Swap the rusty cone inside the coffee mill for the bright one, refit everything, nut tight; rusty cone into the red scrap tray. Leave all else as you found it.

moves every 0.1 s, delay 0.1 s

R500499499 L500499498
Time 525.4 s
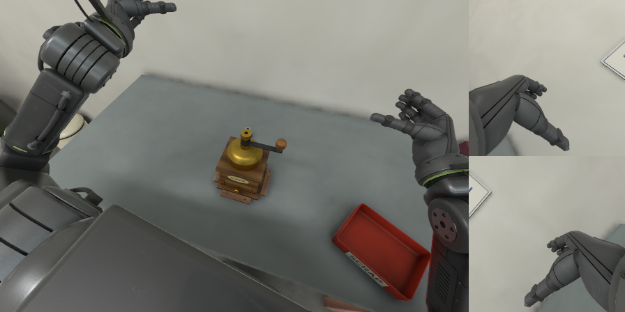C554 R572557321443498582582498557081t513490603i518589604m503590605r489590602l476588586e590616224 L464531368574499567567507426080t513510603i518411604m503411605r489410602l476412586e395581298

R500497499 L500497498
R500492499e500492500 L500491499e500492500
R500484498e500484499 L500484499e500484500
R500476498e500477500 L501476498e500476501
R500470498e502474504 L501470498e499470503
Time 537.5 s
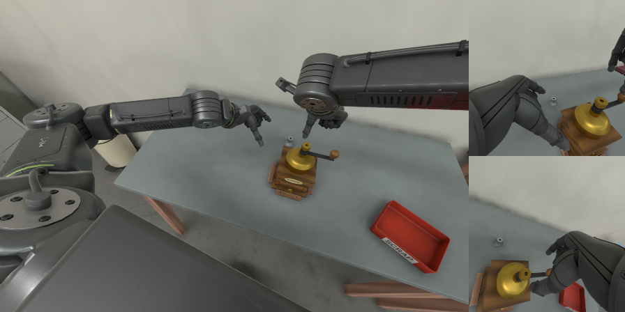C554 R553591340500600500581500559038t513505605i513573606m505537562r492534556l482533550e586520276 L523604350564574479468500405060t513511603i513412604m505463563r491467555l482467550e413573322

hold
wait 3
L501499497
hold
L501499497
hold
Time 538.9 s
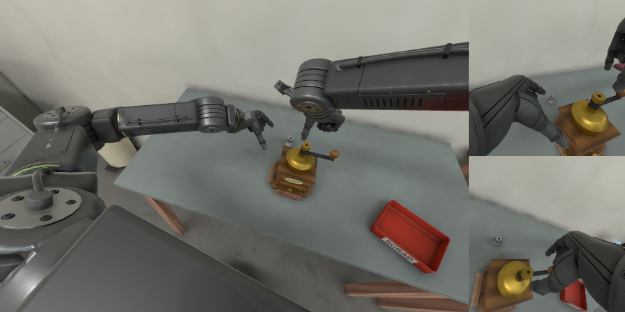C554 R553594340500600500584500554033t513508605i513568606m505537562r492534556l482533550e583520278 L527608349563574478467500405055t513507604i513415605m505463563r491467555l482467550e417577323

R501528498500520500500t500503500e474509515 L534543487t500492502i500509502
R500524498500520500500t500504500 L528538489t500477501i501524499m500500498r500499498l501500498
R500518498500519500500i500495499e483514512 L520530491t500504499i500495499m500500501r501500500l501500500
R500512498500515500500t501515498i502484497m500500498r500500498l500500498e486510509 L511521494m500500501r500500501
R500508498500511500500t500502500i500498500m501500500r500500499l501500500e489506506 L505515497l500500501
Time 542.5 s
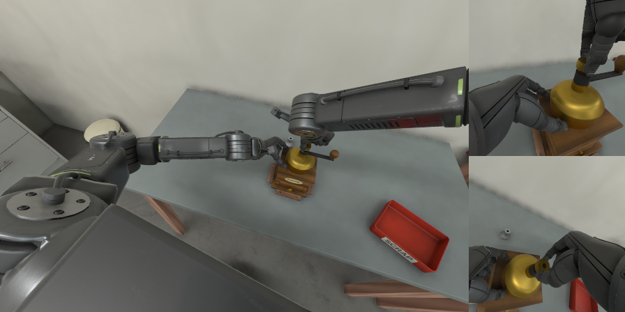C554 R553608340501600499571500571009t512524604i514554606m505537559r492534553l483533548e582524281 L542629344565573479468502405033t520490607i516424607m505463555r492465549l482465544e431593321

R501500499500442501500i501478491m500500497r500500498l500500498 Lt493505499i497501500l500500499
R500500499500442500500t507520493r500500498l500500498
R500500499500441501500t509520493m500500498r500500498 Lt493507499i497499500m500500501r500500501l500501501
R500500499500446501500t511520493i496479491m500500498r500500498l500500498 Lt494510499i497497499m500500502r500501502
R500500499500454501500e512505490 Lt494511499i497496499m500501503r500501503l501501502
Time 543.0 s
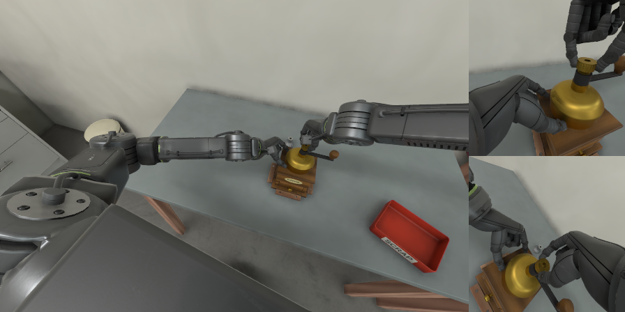C554 R553608340501600499486501599006t508526604i521552606m505537555r492533550l483533545e601529270 L542629344565573479468502405035t519491606i516424607m505463554r492464548l482466544e431593321

R500499500501468501500t512520493m500501498r500501498l500501499 Li497495499m500501503l501501502
R501500500501483501500 L501507499t494508499m500500503r500501502l500501502
Ri502479491 Li496495498r500501502l500500502
Lt493506499m500500502r500501502l500500502
R499500499t502521492r499501499l500501499
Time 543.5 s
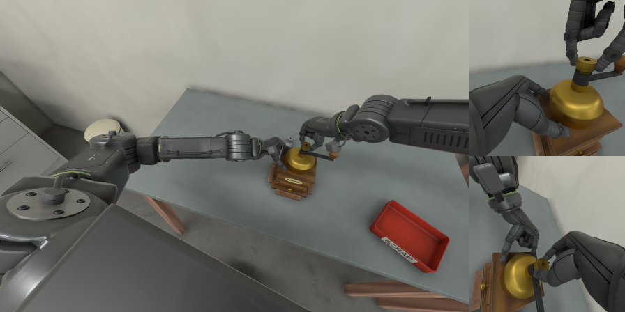C554 R553608341500600501451499587009t517524605i514554606m505538553r492534548l482534544e605531267 L542629344564574479467501406044t519499605i516422607m505463558r492466551l482467547e431593321

Lm500500502r500500502l500500501
Rt501511497i500489497 Ll500500501
Rt501500500i500499500r501499501l500499501
R499500499499500500500t500499500i500501500
Rt501498500i501501500
Rt501498500i501501500
Rt501498500i501502500
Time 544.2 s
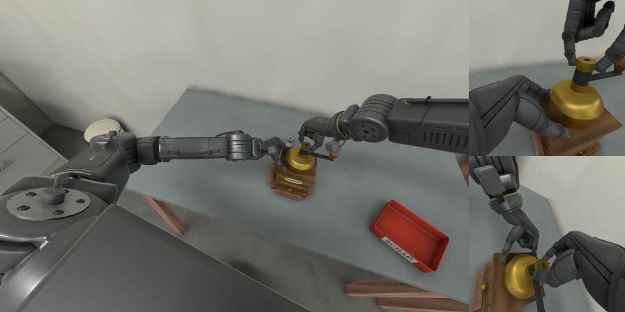C554 R553608341500600500451500587013t517522605i514556606m505538553r493534548l482534544e605531267 L542629344564574479467501406045t519500605i516422607m505463560r492466554l482467548e431593322

Rt499493500i500508499m500499504r500500502l500500501
Rt497492500i499509499m500500505r499501504l501499502
Ri498506500m500500505r499500504l500499504
Rt497497500m500500505r499499503
Ri499500500m500499504r500499503l500500502
Rm500499504l501500501
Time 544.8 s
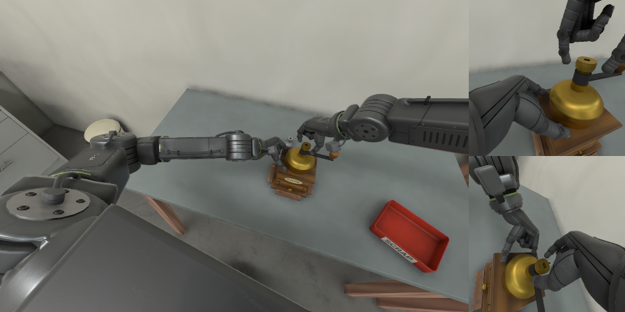C554 R553608341500600500451500587025t514514605i513565606m505537559r492534552l482532547e605531267 L542629344564574479467501406045t519500605i516421607m505463560r492466554l482467548e431593322

Rl501500501
Rr500500501l500500502
R502499497
R504499493
R503498489r500501501
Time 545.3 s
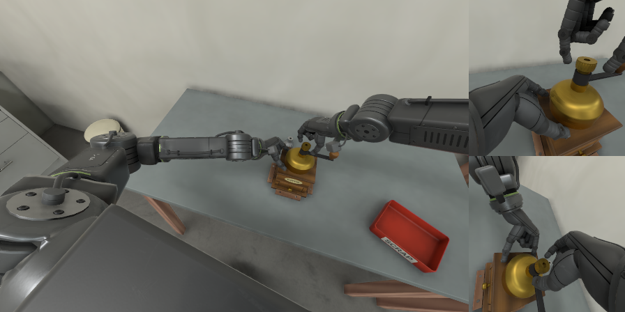C554 R553608340500600500451500587025t513514605i513565605m505536562r492533555l482532550e605531267 L542629344564574479467501406045t519500605i516422607m505463560r492466554l482467548e431593322

R498499486
R496499484
R498500482e509502490
R505500482i501495500e513505486
R513500485i500493500e513505485
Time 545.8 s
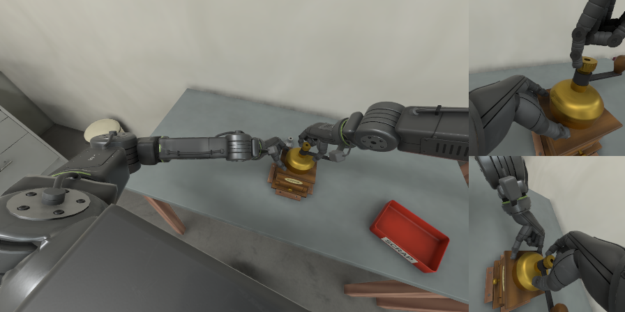C554 R553607334500600500451500587027t513514605i513570606m505536562r492534556l482533550e608530263 L542629344564573479467501406045t520500605i516421607m505463560r492466554l482467548e431593321

R518500492e511504487
R520500501i499493499
R517501509
R510501515i499500500
R502500517i499503500
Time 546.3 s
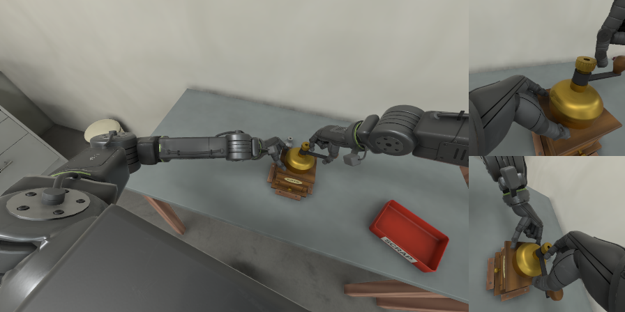C554 R559608333500600500451500587023t513514605i513561605m505536562r492534556l482533550e612532259 L542629344564574479467501406046t519501605i516421607m505463560r492466554l482467548e431593322

R494499517
R488499513i500505501
R483500508i500506501
R481500499e491495509
R483500491500500500500i501502500e494493504
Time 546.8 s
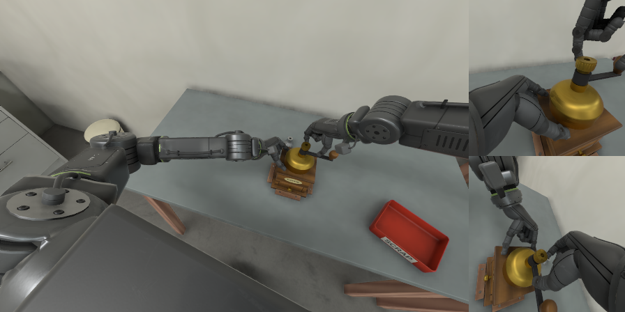C554 R556607339500600500451500587025t513514605i512566606m505536562r492534556l482533550e608533263 L542629344564574479467501405046t519501605i516421607m505463560r492466554l482467548e431593322

R490499485e500493497
R498499482i501498500e505496492
R506499483e509497488
R512500486i501495499
R517501492i500493499
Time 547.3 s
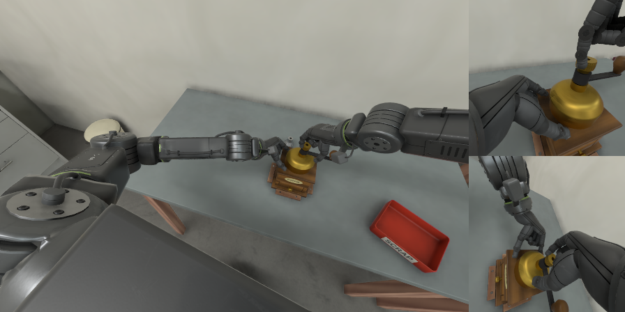C554 R554607332500600500451500587027t513514605i514571606m505536562r492534556l482533550e609530262 L542629344564573479467501406046t519501605i516421607m505463560r492466554l482467548e431593322

R520501500i499492499
R518500509
R512500516i498499500
R502500518i499501501
R494500517i499503501
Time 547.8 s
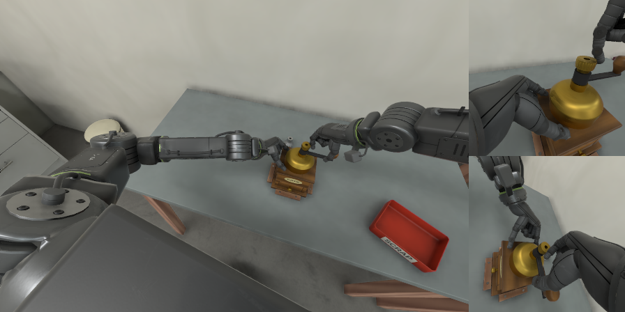C554 R560607335500600500451500587023t513514605i513562605m505536563r492534556l482533550e611532259 L542629344564574479467501406047t519501605i516420607m505463560r492466554l482467548e431593322

R487499513
R483500507i500506500e488496513
R482500499
R484500491i501503500
R490499485i501500500
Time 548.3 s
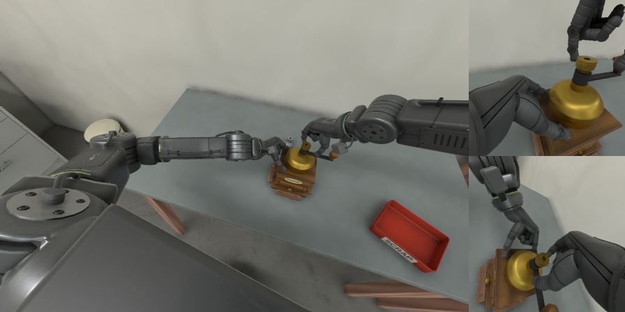C554 R554607338500600500451500587026t513514605i512568605m505536563r492534556l482533550e607531264 L542629344564574479467501406047t519502605i516420607m505463560r492466554l482467548e431593321

R498500481i501498500
R506500482
R513500486i500495500
R517500493i499493500
R519500501
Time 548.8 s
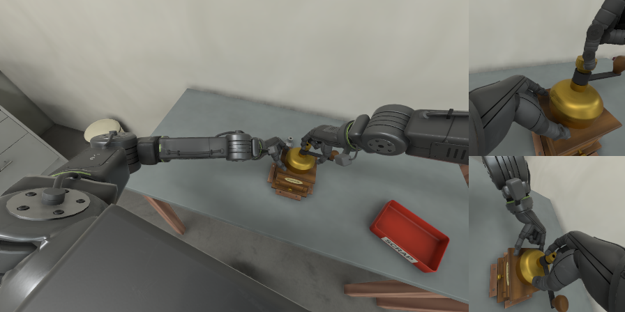C554 R555607331500600500451500587027t513514605i515569606m505536563r492534556l482533550e610530261 L542629344564573478467501406047t519501605i516420607m505463560r492466554l482467548e432593322

R519500510i497495499
R516500517
R507500520i500501500e494503510
R495500521i500502501e489503516
R484500518e485500519
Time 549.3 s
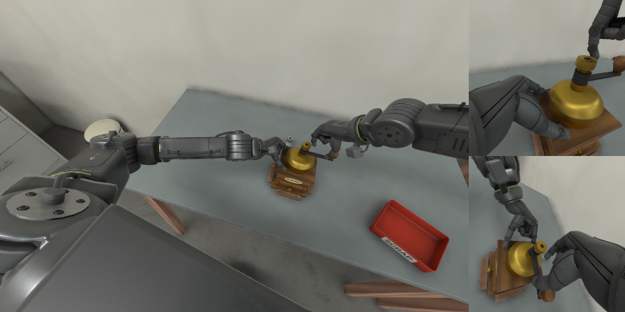C554 R561607337500600500451500587024t513514605i513563605m505536563r492534556l482533550e611532260 L542629344564574479467501405047t519501605i516420607m505463560r492466554l482467548e431593322

R477501511i500501500e484498518
R478501505e486495514
R487501501
hold
hold
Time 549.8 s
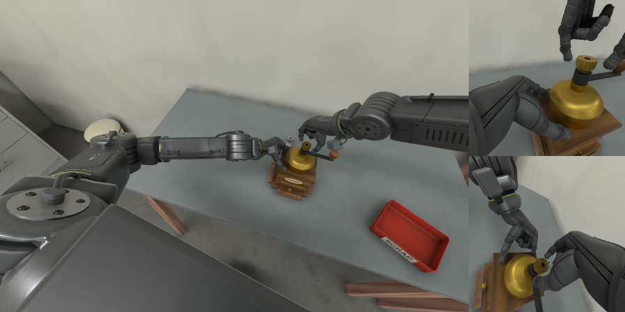C554 R553607341500600500451500587024t513514605i513564605m505536563r492534556l482533550e605530267 L542629344564574479467501406047t519501605i516420607m505463560r492466554l482467548e431593322

hold
hold
hold
R499501500
hold
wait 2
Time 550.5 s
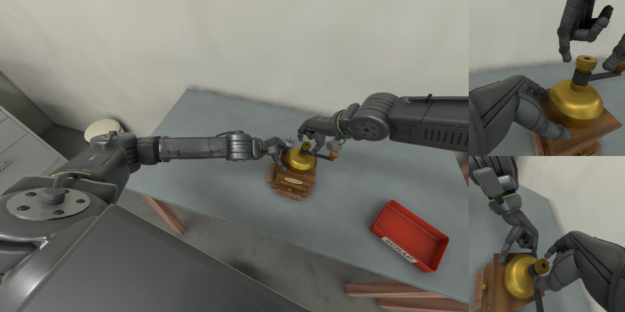C554 R553607341500600500451500587024t513514605i513564605m505536563r492534556l482533550e604530267 L542629344564574479467501406047t519501605i516420607m505463560r492466554l482467548e431593322

R502499496
R504499491
R500499487
R496500485
R497500483
R502500482e511503488
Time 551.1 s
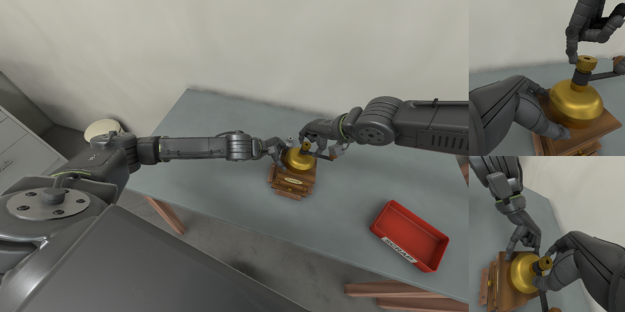C554 R553607337500600500451500587026t513514605i512567605m505536563r492534556l482533550e606529265 L542629344564574479467501406047t519501605i516420607m505463560r492466554l482467548e431593322

R509500484e515508485
R515500489i500494500e514510486
R518500497i499493500e510506489
R519501504i498493499e505503494
R515501512
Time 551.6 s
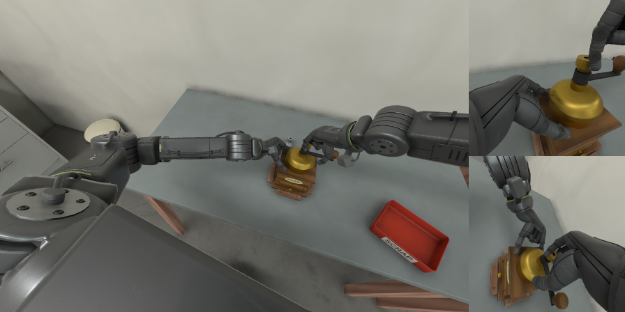C554 R556607331500600500450500587024t513514605i515564606m505536562r492534556l482533550e611531259 L542629344564574478467501406047t519501605i516419607m505463560r492466554l482467548e432593322

R508500517i498501500
R498500518i499503500
R491500516
R485500510i500507501
R482500503i500508501
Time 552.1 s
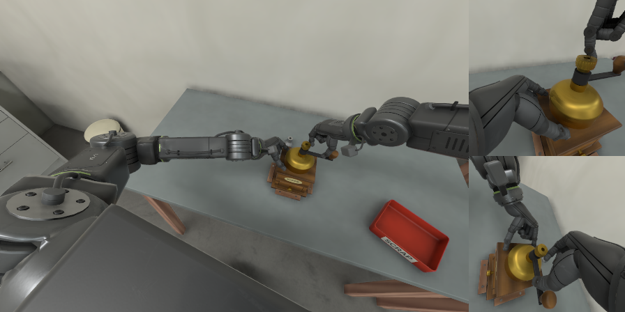C554 R559607338500600500451500587022t513514605i512559605m505536562r492534556l482533550e609533262 L542629344564574479467501405047t519501605i516420607m505463560r492466554l482467548e431593322

R482500495
R486500488
R494500483i501499500
R502500482e506496491
R509500485i501497500e508496488
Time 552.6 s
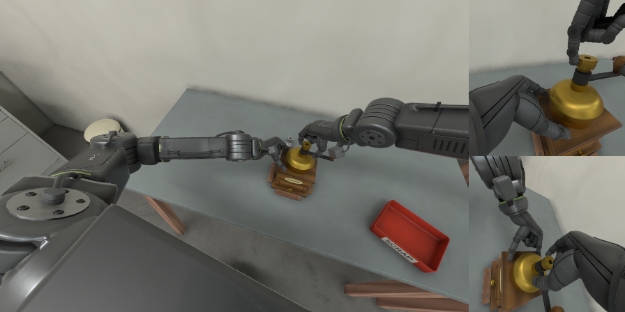C554 R553607335500600500451500587027t513514605i512569606m505536563r492534556l482533550e608531263 L542629344564574479467501406047t519502605i516420607m505463560r492466554l482467548e431593322

R514500488i500494500e508497488
R512500490i500493499
R507500492i499492499
R495500499i499495499
R485500506i499499500
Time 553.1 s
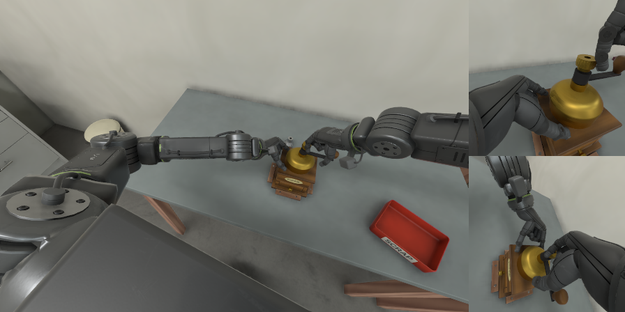C554 R556607330500600500451500587024t513514605i514564605m505536562r492534556l482533550e611530259 L542629344564574478467501406047t519501605i516419607m505463560r492466554l482467548e431593322

R482500515i499502501
R487500521
R497501525i500501500
R506502524
R508501517
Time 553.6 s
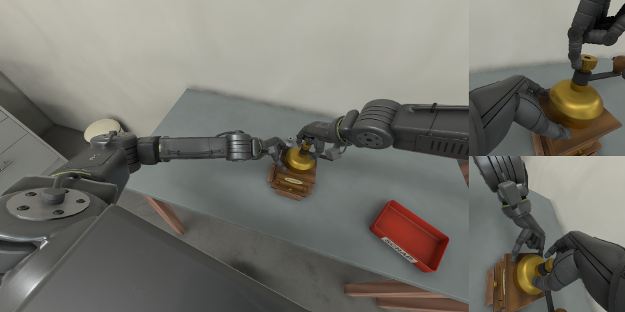C554 R551607336500600500451501587024t513514605i513565606m505536563r492534556l482533550e607531265 L542629344564574479467501406047t519501605i516420607m505463560r492466554l482467548e431593322

hold
R501500502
R500500500
hold
R500500500500502500500t500502500i500498500e498496501
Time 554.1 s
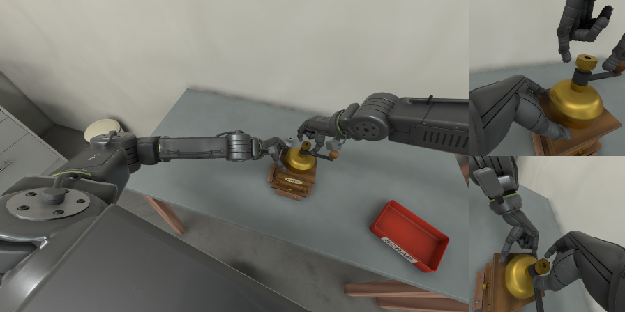C554 R553607341500600500451500587024t513514605i513564605m505536563r492534556l482533550e606533267 L542629344564574479467501406047t519501605i516420607m505463560r492466554l482467548e431593322

R500500500500512500500t500506499i500496500m500500499r500500499
R500500499500525500500t500502500i500499500m500501500r500499500
R500501499500540500500m500501500
R500499500500551500500m500500501
R500499501501557500500e481504519
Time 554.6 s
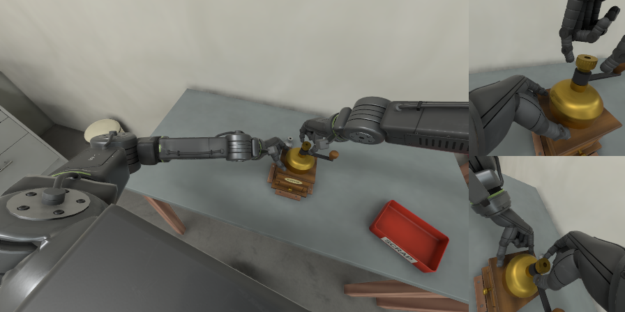C554 R553608340500600499476501597021t513517605i513563605m505537562r492533556l482533550e604531268 L542630344564574479467501406047t519501605i516420607m505463560r492466554l482467548e431593322

R500499501501559500500r500501500
R499500500501559499500e463496528
R499500500500559499500e454490529
R500500499500559499500e443480528
R500500499500558499500t500504500i500498500e439479524
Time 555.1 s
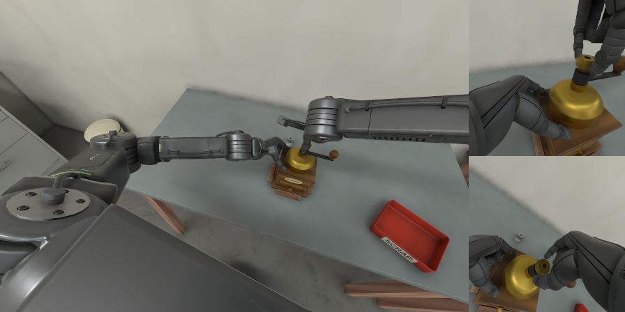C554 R553607341499600500561501579022t513516605i513563605m505537563r492534556l482533550e591530278 L542629344564574479467501406047t519502605i516420607m505463560r492466554l482467548e431593322

R500499499500551499500t500506500i500495500
R499498499499542499500e460497514
R500499499499526500500t500505500i500496500
Rt500505500i500496500e485496503
Rt500505500i500496500
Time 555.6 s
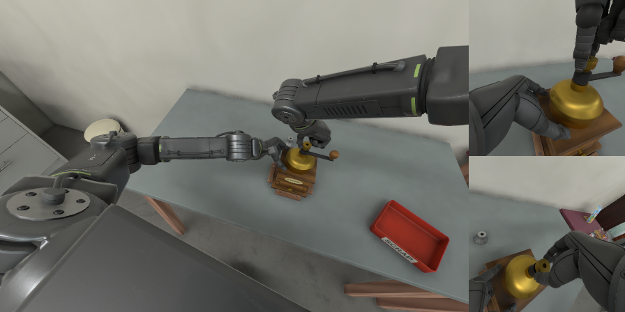C554 R553607341500600500598500519013t513522605i513559605m505537563r492534556l482533550e572526286 L542630344564574479467501406047t519501605i516420607m505463560r492466554l482467548e431593321

R501500499500498500500t499500500i500496500
R501500499500486500500e512502497
R501500500500472500500t500508498i500494499m500500499r500500499
R501500500500456500500t501515496i501489497m500500497r500500497l501500498
R501500499500444500500t501519494i502484495e544499481
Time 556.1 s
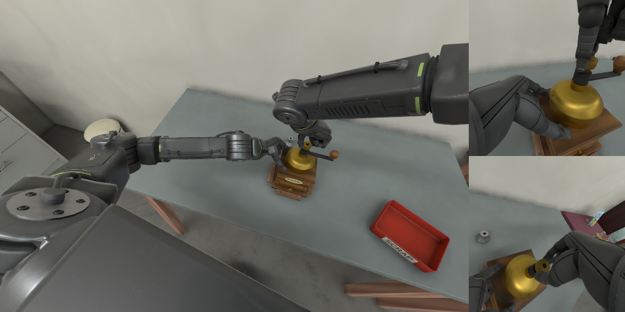C554 R553607341500600500595500531011t513523605i513556606m505537563r492534556l482533550e574524285 L542629344564573479467501406047t519501605i516420607m505463560r492466554l482467548e431593322

R500499499500438501500m500500497e560514475
R501499499500436501500t502519494i503484495m500500497r500500498l501500498
R501499500500435501500t501518494i503484494r500500498
R501499500501435500500m500500497r500500498l500500498e536502472
R500499499501440500500r500500498l500500498e528504477
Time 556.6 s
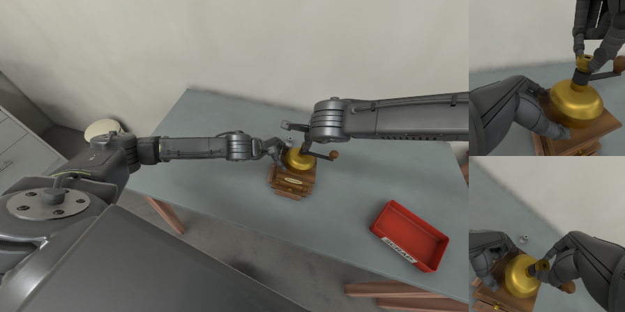C554 R553607341500600499532501595009t513524605i513554605m505537558r492534552l483533547e595527274 L542630344564574479467501406047t519501605i516419607m505463560r492466554l482467548e431593322

R501498499500446501500e520505483
R501498500500451501500i502484495m500500498r500500498l500500498e516512489
R501498501501453501500
R500498501501455501500
R500498501500452501500i503483494m500501498r499501498l500501499
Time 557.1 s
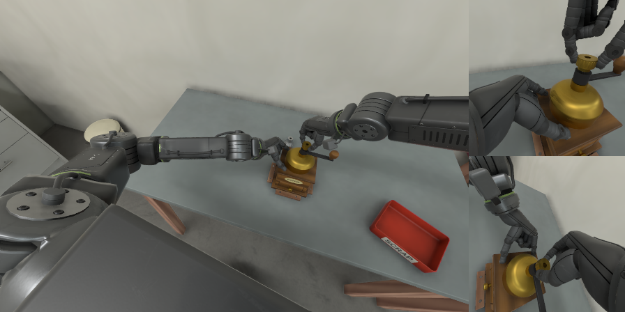C554 R553607340501600499450502587008t513525604i512555605m506537555r492534549l482533544e605531267 L542629344564574479467501406047t519502605i516420607m505463560r492466554l482467548e431593322

R500498501500445502500
R500497500500443503500
R500497500500448503500e481529520
R499497500500461502500
R499497500500478501500
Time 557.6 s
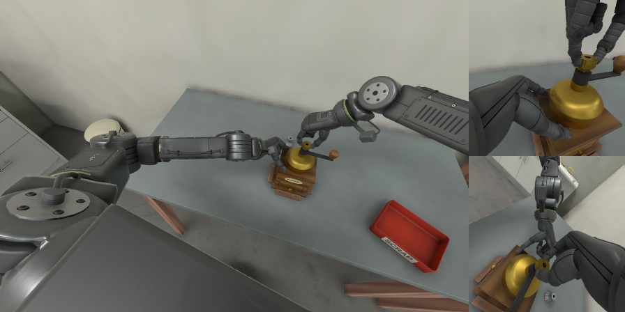C554 R553607340501600500403501524009t514525604i513555605m506538553r491535548l482534543e604551270 L542629344564574479467501406048t519502605i516420607m505463560r492466554l482467548e431593321

hold
hold
R499497499500499500500
hold
hold
R500499500t499510497i501490497r500501500l500501500
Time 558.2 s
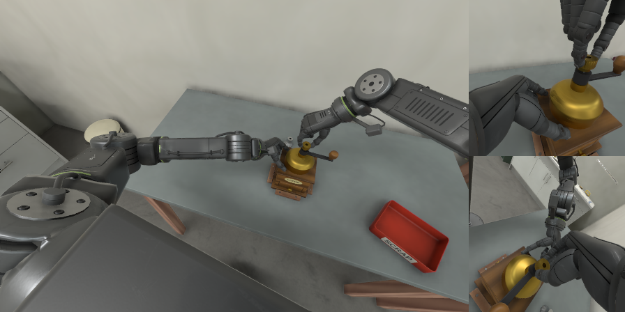C554 R553607340500600500400500505009t514525605i513555605m506538553r491535548l482534543e601553273 L542630344564574479467501406048t519502605i516420607m505463560r492466554l482467548e431593321

R500501500t500501500i500499500r500500499l500501500
Rt500499500i500501500r500499500l500499500
R500501500500502500500t500499500i500502500r500499500l500499500
R500501500500514500500t500499500i500502500
R500501499500528500500t500498500i500503500
R501500499500544500500t499492499i500506500m500499503r500500503l500500502e520478479
